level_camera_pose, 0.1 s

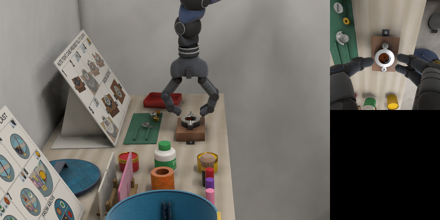R 50 590 1523, 0 100 0, 100 0 -8, 54, tips 0 -39 164, 15 38 165, -15 38 165. Base. Camera 1459, -2 36 93, 100 5 0
R512647631500600500600500492054t500500500i500500500m500500500 B500500500

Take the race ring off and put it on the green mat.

R512650631500600500600500492054
